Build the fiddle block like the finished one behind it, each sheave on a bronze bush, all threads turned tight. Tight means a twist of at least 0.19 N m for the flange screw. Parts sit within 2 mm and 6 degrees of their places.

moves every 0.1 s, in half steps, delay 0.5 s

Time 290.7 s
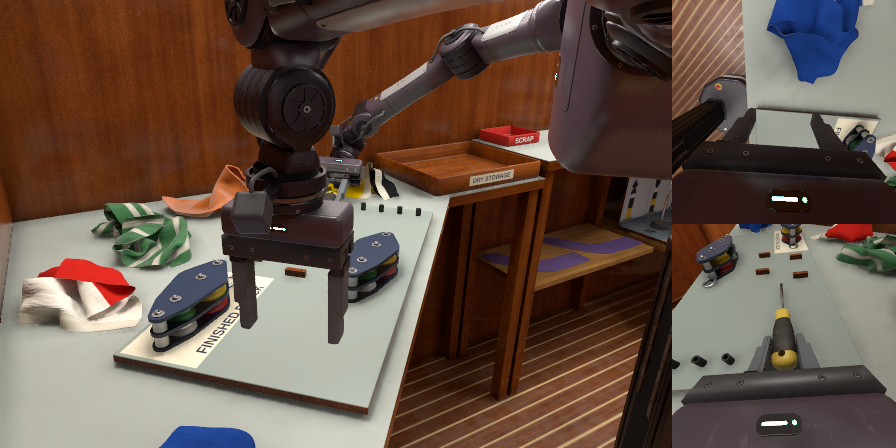C522 R495599522475550417404500529033e571516532 L489572354500600500404500528080e534489297

hold
hold
R503498497
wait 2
R503476497
R502454493502500499500
R502436483510508497500
R503426469519516492500
R506416459522520490500
R505414449524522488500
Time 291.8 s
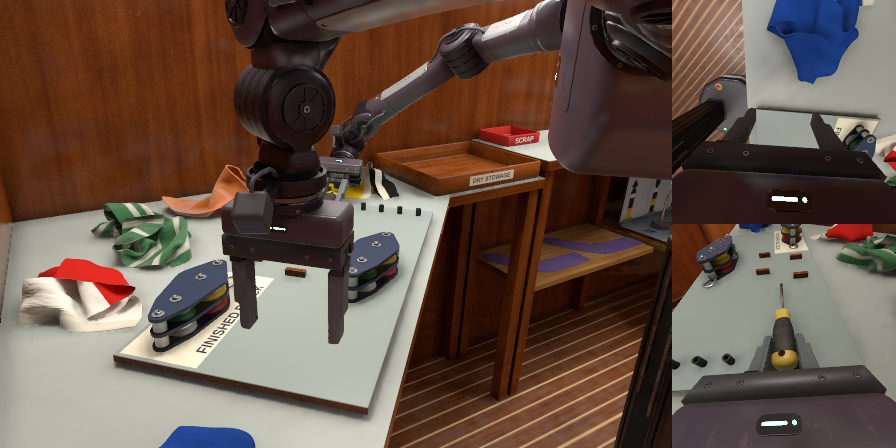C522 R496599522475550417404500529032e572514533 L489572354500600500404500528080e534489297

R505420442526534481500
R504426438527546473500
R505430434524552470500
R506434431524554470500
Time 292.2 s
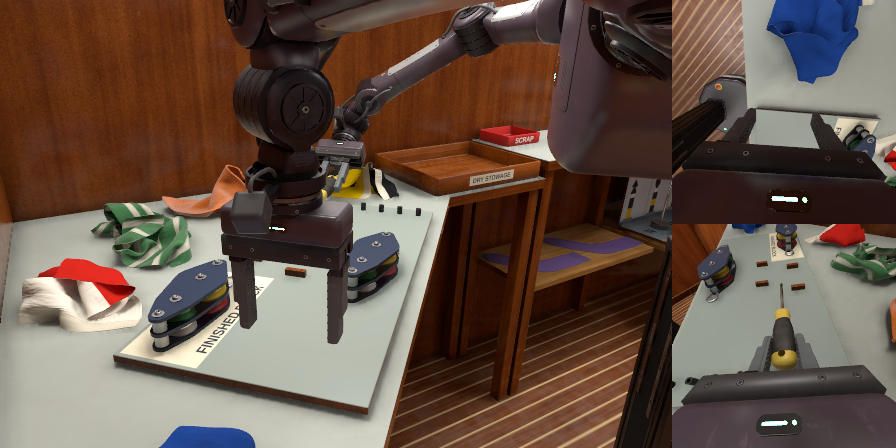C522 R495584518470559425407500537032e585498540 L489572354500600500404500528080e534489297

R507436430524556470500
R510436430524556470500e425436471
R512440426522558467500e401426454
R514448419517560463500e386424433
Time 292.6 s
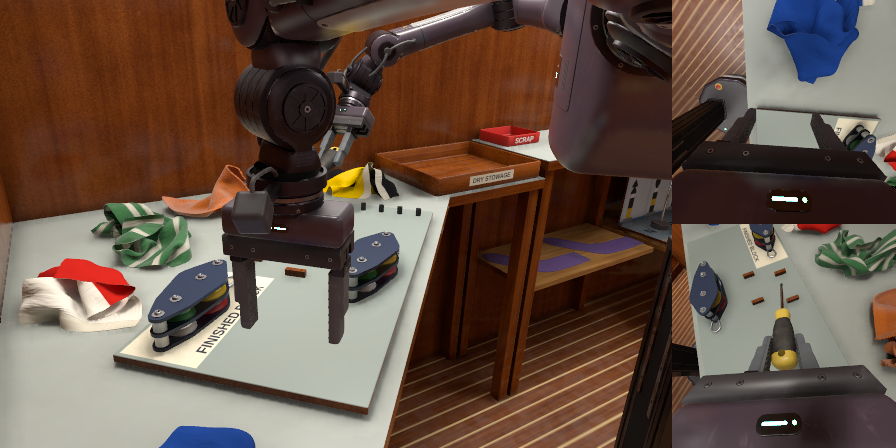C522 R496567505463578449423505563032e596490542 L489572354500600500404500528080e534489297

R517458406506564459500e391414410
R519466400496568454500e406412394
R521472398493568454500e424424387
R522474397493568454500e434450394
